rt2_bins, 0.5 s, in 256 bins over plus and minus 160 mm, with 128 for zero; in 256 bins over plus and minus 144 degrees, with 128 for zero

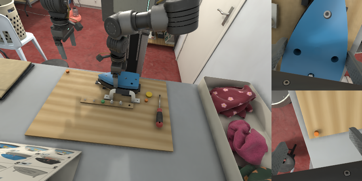R 391 -260 964, 0 0 -100, 99 11 0, 110. L 403 -9 851, 0 0 -100, -99 -10 0, 100. Camera 917 126 1367, -66 -3 -75, -17 98 11

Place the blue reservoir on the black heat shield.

0 128 128 128 128 128 128 0 128 128 123 128 128 128 0
